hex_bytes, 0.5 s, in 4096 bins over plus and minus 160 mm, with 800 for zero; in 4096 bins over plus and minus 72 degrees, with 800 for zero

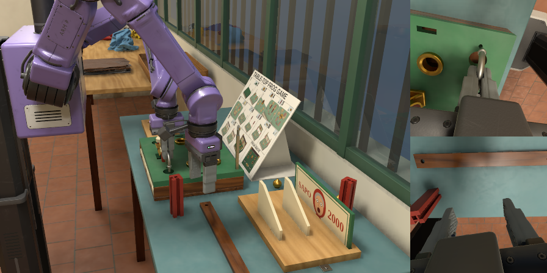R -6 482 885, 0 100 0, 43 0 -91, 69. L -110 525 1128, -1 100 1, -96 0 -26, 8. Base. Camera 653, 0 38 92, 100 0 0

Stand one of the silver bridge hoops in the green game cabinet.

8008008008008008004307FD803836800800800FFA800800800
